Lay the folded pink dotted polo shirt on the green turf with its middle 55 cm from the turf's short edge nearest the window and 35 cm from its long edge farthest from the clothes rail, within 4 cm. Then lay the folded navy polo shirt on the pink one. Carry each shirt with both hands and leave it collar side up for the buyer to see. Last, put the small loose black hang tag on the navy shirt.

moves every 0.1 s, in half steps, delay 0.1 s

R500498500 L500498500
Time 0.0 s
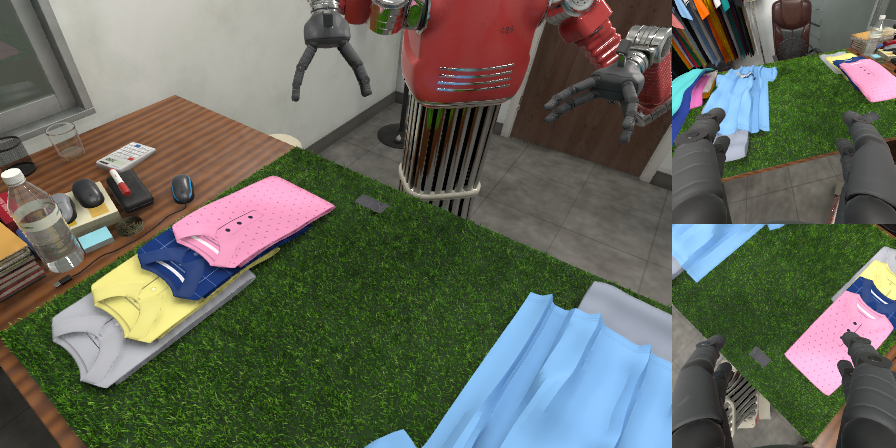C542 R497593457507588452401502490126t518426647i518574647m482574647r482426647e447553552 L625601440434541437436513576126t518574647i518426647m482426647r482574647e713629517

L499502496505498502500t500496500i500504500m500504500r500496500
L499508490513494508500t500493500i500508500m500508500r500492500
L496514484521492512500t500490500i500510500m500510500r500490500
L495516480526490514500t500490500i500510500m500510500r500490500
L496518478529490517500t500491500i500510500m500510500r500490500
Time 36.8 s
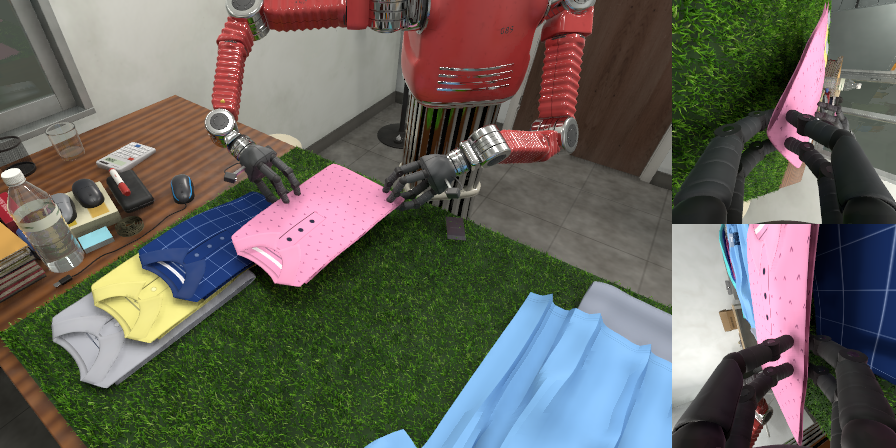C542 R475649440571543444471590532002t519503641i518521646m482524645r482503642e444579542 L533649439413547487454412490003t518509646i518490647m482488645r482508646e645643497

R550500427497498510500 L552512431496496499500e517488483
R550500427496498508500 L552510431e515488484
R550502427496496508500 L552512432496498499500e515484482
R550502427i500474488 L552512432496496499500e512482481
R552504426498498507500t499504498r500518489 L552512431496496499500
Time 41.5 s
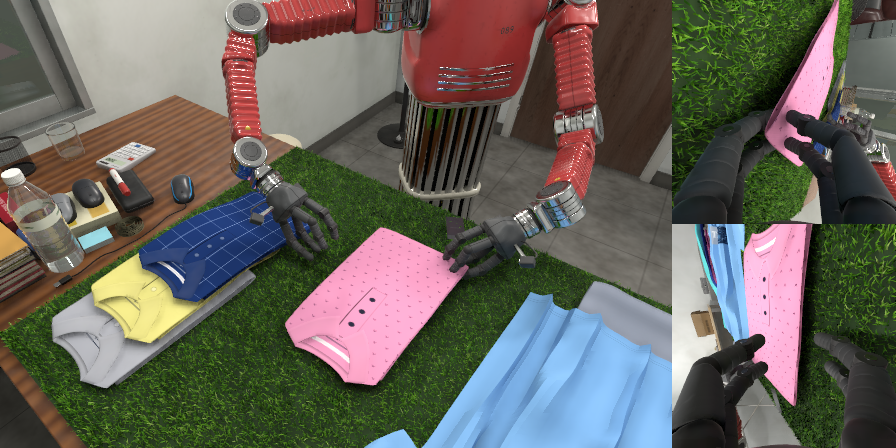C542 R492653407565556449456583534052t519472646i518540647m482556645r482472646e449577507 L562663400418555484446417490003t518509645i518489647m482487646r482508646e649627481

Ri500496500m500488501
Ri500496500m500493500
Rm500495500
Ri500497500m500496500
Ri500497500m500496500
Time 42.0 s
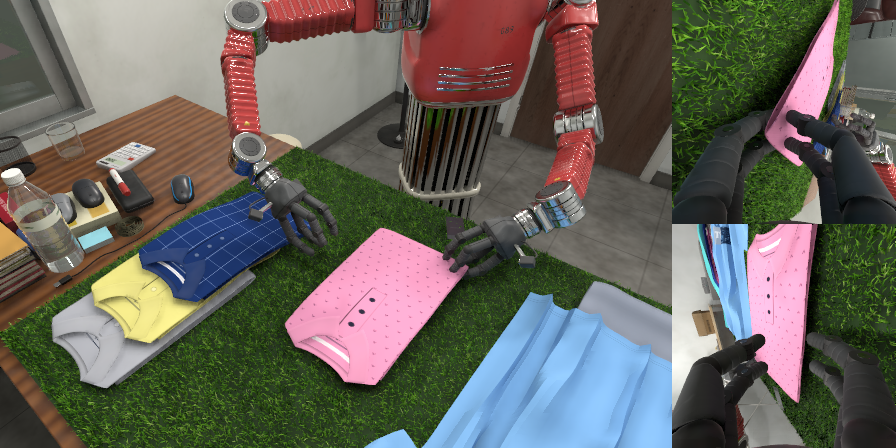C542 R492652407565556449456583534045t519472646i518533647m482537647r482472646e448576508 L562663400418555484446417490003t518509645i518489647m482487646r482508646e649627481

Ri500496500
R496496499501500502500t500495501i500502500m500502500r500495501 Lt500490496i500525486m500520491r500480490
R480492497501504510500t500492501i500506500m500507500r500492501 Lt500497499i500508497m500506498r500494498
R463488492501508521500t500489500i500510500m500510500r500489500 Lt500501500i500499500m500499500r500501500
R447486489499510528500t500489500i500512500m500512500r500488500
R440486487499510532500t500489500i500512500m500512500r500488500 Lt500501500r500501500
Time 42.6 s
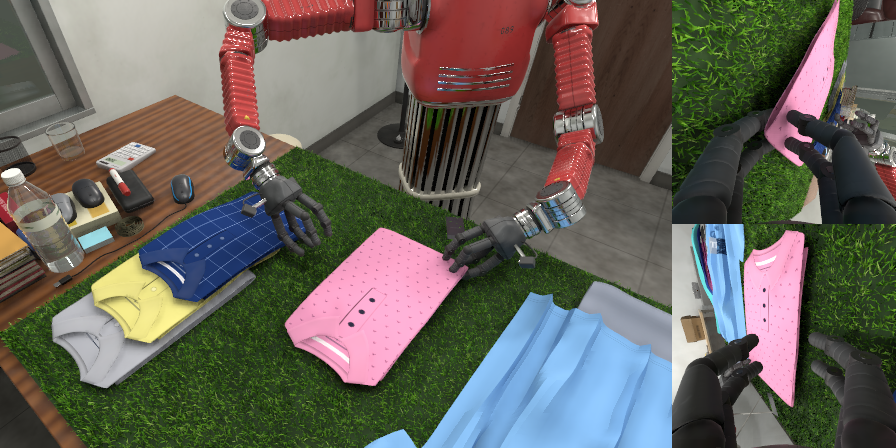C542 R484650406555564447447576537062t519461647i518539647m482544647r482462647e447575510 L562663400418556484445417489008t518510646i518486648m482484647r482509646e649627481

R435484485500512534500t500489500i500512500m500512500r500488500 Lt500501500i500501499m500501499r500501500
R437484484500514536500t500489500i500512500m500512500r500488500 L501496502t500504500i500499499m500499499r500504500
R435484485500514536500t500489500i500512500m500511500r500488500 L510496503t500509500i500493498m500494499r500511500
R438486486500512536500t500491500r500491500 L518498504t500514500i500488498m500489499r500513500
R437486484500512536500i500504499 L530498506t500514500i500486498m500485499r500514500
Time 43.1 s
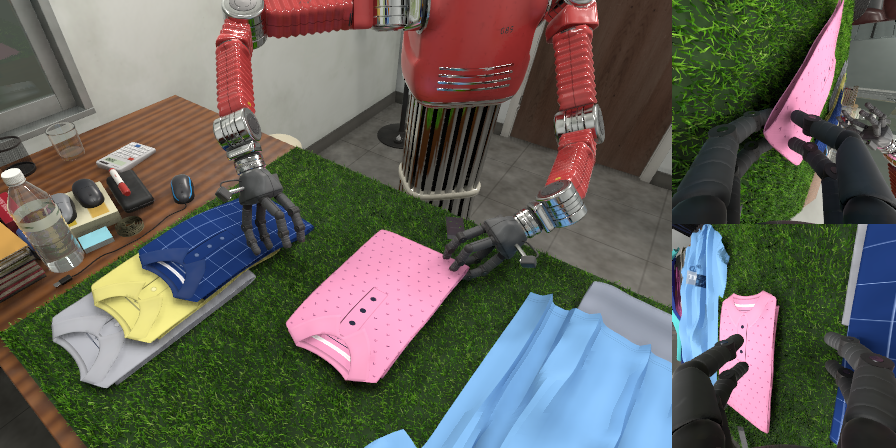C542 R466647401526577442430556544096t519444647i518557647m482561647r482444647e447574513 L564663400419556484445417489023t518519646i518481646m482477646r482518646e651628482

R437484484500514536500m500500499 L538496510t500509501i500491500m500486499r500510500
R435484485500514536500m500498499 L546488511i500495500m500490499
R437484484500514536500 L549476512m500499501
R435486485500514536500m500498500 L540454511i500501500m500505501
R437486484500512536500m500498500 L519438512m500508501e528498501
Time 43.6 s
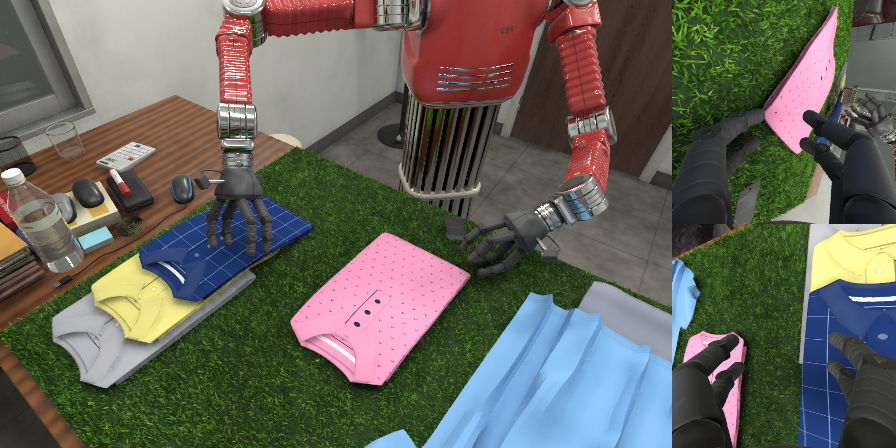C542 R450644397495581441422534552100t519442647i518558646m482560646r482443647e447573511 L574660402419556484445417489042t518528647i518471646m482464646r482527646e660630484

R437488484500512536500 L490444531505502502500m500506500e512504504
R437488484500512536500 L468464552510502505500i500501500e501512510
R437490484498514537500e510504473 L451480564512502504500m500502500e493518515
R434494483500512534500 L445488571515504505500
R424506483501510525500 L443492572515504505500
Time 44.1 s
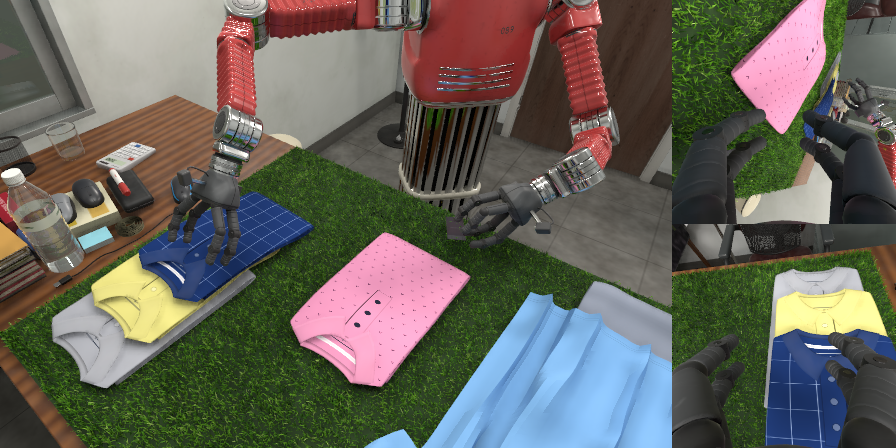C542 R430642392461573444422505562100t519442647i518558646m482559646r482443647e450572503 L566649416417555490447417483040t518528647i518472646m482472646r482528646e663633487

R416512479499506515500 L443492572515504505500
R415522482498502507500 L444492569515504505500
R417526483 L445492571515504505500
R429526485 L443494572513504506500
R449518488500500500500 L444494569512504504500e469522522
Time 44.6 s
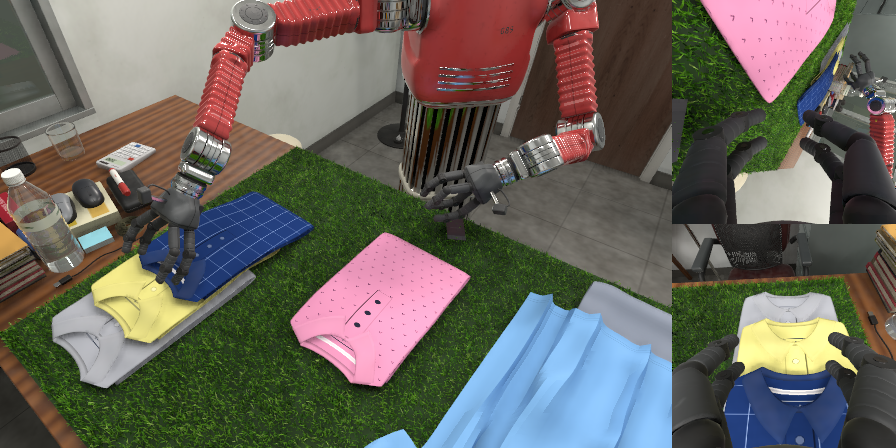C542 R408648386454570445423500564100t519442647i518558646m482559646r482443647e455575492 L551648435414551499451417473040t518528647i518472646m482472646r482528646e658639492

R475506494 L445492571514504503500
R491500499 L445492571515504505500
L450492562513502506500
L459494551510502503500
L479496529505502502500
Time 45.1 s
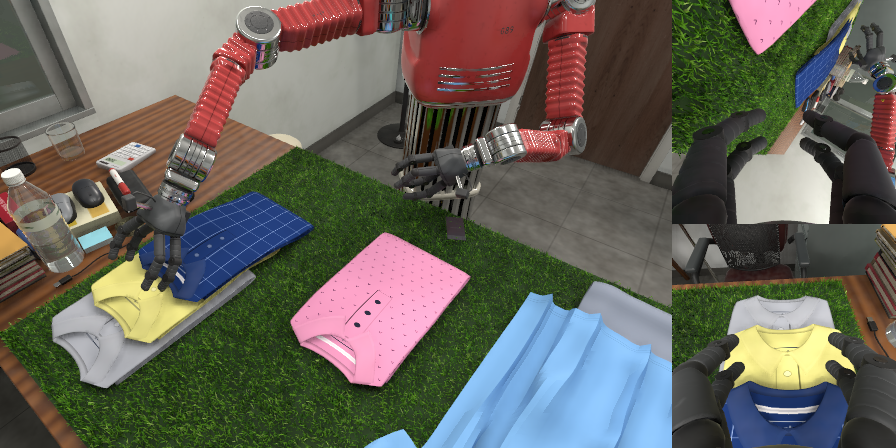C542 R405649386454570445423500564100t519442647i518558646m482559646r482443647e457577490 L538647451412548507453419465040t518528647i518472646m482472646r482528646e651643496

L493496511
hold
hold
R492510496
R488522490
R487532488
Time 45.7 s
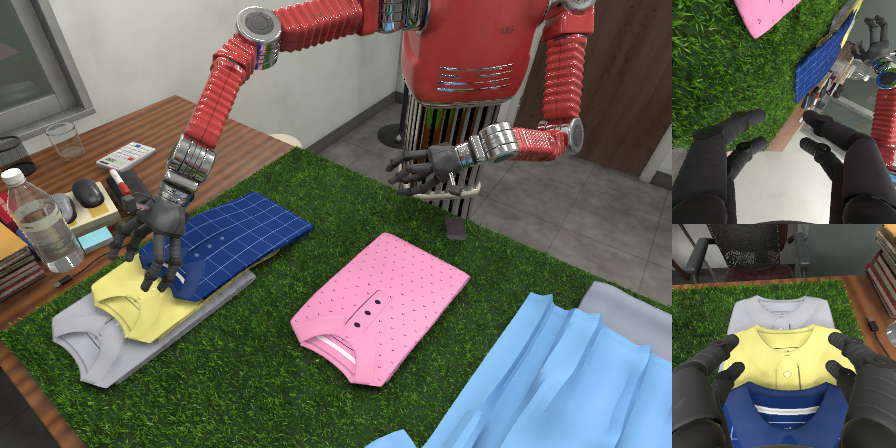C542 R403651385454570445423500564100t519442647i518558646m482559646r482443647e459579487 L536647453412547508454419465040t518528647i518472646m482472646r482528646e650643497

R490536489
R497532497
R504526505
R514514516
R525504527
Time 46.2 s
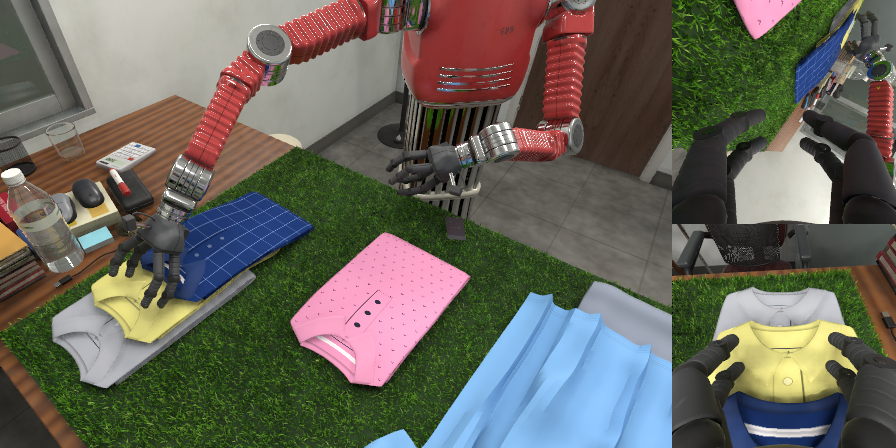C542 R403660384454570445423500564100t519442647i518558646m482559646r482443647e461583484 L536647453412547508454419465040t518528647i518472646m482472646r482528646e650643497

R534500537r500499499
R541498543
R547498547
R552498549m500499501
R552498549
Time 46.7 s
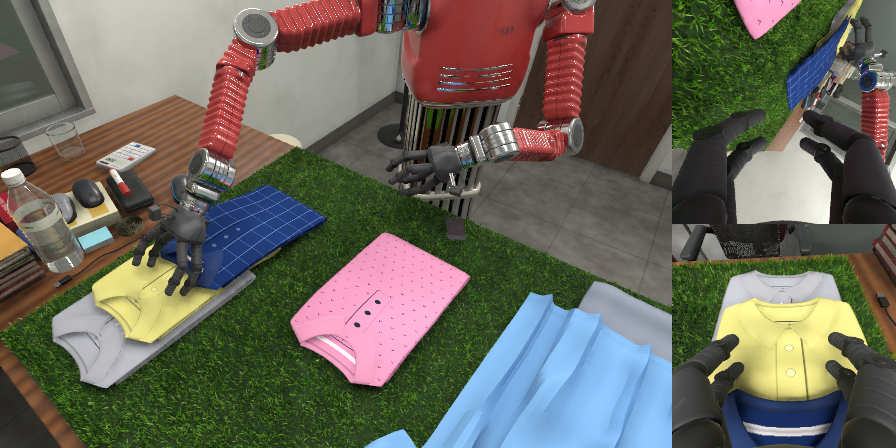C542 R412660393454570445423500564100t519442647i518558646m482559646r482442646e454578495 L536647453412547508454419465040t518528647i518472646m482472646r482528646e650643497

R551498548
R545498543
R536500536500500500500m500499500
R523500522
hold
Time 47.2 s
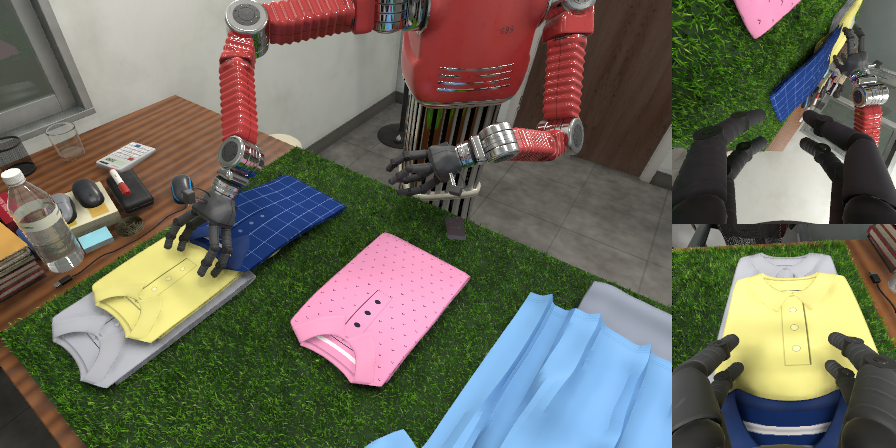C542 R425660405454569445423500564100t519442647i518558646m482558647r482442646e448577508 L536647453412547508454419465040t518528647i518472646m482472646r482528646e650643497

hold
Rr500501501
R499496503499500498500t500502500i500497501m500499500r500503501
R494482502500498489500t500505499i500494500m500495499r500506500
R489466506501496480500t500508500i500491500m500492500r500509500
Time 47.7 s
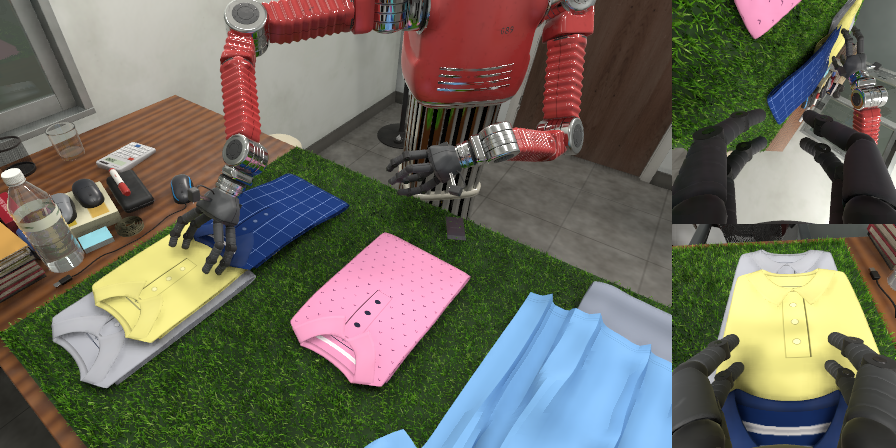C542 R425660405455570445423500564098t519443647i518557647m482557647r482443647e448577508 L536647453412547508454419465040t518528647i518472646m482472646r482528646e650643497

R488460521501494472500t500510500i500489500m500490500r500511500
R495462538499492467500t500508500i500489500m500489500r500512500
R503472561500492464500t500506500i500488500m500489500r500512500
R510484575500492464500t500505500i500495500m500489500r500510500
R515490584500490464500t500506500i500495500m500495500r500505500e493512587
